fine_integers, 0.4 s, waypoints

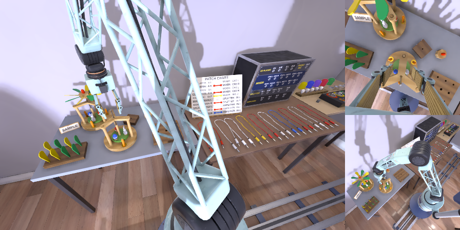R 715 -125 215, 4 -2 -100, -35 -94 0, 73. Base. Camera 33 143 721, 48 -60 -64, -78 -62 0
71498,-12456,21540,30824,-5526,692,7347,0,0,0

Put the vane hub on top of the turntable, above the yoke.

72077,-19410,24119,30168,-8503,1377,8344,-10,-8,-2
